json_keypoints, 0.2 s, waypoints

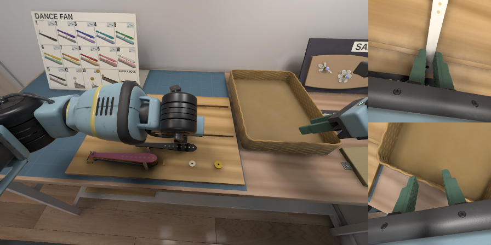R 489 -310 121, 42 29 -86, 56 -83 -1, 39. L 517 24 35, 48 -1 -88, -1 -100 0, 13. Base. Camera 215 4 432, 65 4 -76, 6 -100 0
{"right": {"points": [438.5, -345.2, 224.3, 472.0, -285.6, 121.3, 505.5, -334.8, 120.9]}, "left": {"points": [459.5, 25.3, 140.4, 517.3, 7.9, 35.3, 517.7, 40.9, 35.3]}, "base": [0.0, 0.0, 0.000]}

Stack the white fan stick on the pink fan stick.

{"right": {"points": [437.9, -345.6, 225.1, 471.3, -286.0, 122.0, 504.9, -335.1, 121.7]}, "left": {"points": [459.6, 25.8, 147.4, 517.3, 9.5, 42.4, 517.7, 39.4, 42.2]}, "base": [0.1, 0.3, 0.000]}
